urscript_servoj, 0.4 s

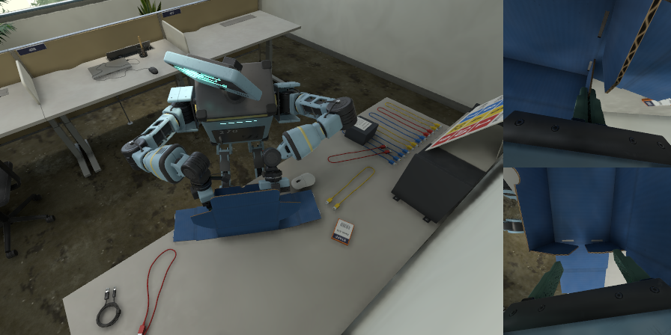R joints 128 29 -77 88 -87 100 -45, 565 -127 119, 6 8 -99, 96 27 8, 88. L joints 148 29 -116 114 -115 67 -86, 583 117 71, 63 2 -78, -3 100 0, 2. Torso joints 326. Base. Camera 1103 3 912, -67 3 -74, 9 99 -4
servoj([2.2254, 0.5018, -1.3419, 1.5412, -1.5154, 1.7445, -0.7892]) # right
rq_move(50) # right
servoj([2.5917, 0.5061, -2.0276, 1.9842, -2.0119, 1.1759, -1.4962]) # left
rq_move(251) # left
set_torso([0.326])
set_base([0.000, 0.000, 0.0000])

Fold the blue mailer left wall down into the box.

servoj([2.2006, 0.5248, -1.3023, 1.5189, -1.4279, 1.7408, -0.5804]) # right
servoj([2.5830, 0.5052, -2.0458, 2.0465, -2.1304, 1.2021, -1.3946]) # left
rq_move(255) # left
set_base([0.000, 0.000, 0.0001])
